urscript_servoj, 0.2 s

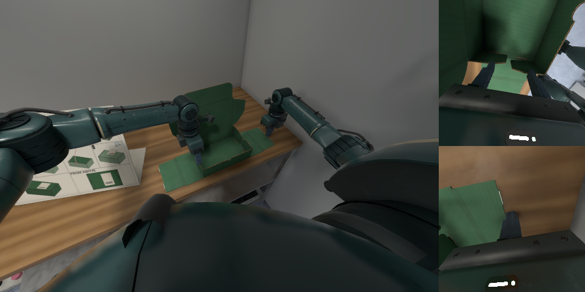R joints 39 42 -28 64 49 -92 -6, 512 -437 12, 1 0 -100, 13 -99 0, 0. L joints 84 1 -103 73 89 -76 -11, 458 -56 82, -2 0 -100, -99 -11 2, 69. Torso joints 442. Base. Head -20 50. Camera 100 -26 545, 60 -22 -77, -34 -94 0
servoj([0.6747, 0.7334, -0.4832, 1.1254, 0.8575, -1.5970, -0.1096]) # right
rq_move(255) # right
servoj([1.4710, 0.0241, -1.7910, 1.2789, 1.5591, -1.3317, -0.1916]) # left
rq_move(94) # left
set_torso([0.442])
set_base([0.000, 0.000, 0.0000])
set_head([-0.3481, 0.8743])

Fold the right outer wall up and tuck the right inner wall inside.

servoj([0.6801, 0.7222, -0.4877, 1.1288, 0.8542, -1.5976, -0.1025]) # right
servoj([1.4542, 0.0177, -1.8121, 1.2819, 1.5395, -1.3138, -0.1774]) # left
rq_move(92) # left
set_torso([0.441])
set_base([0.000, 0.000, 0.0001])
set_head([-0.3468, 0.8738])
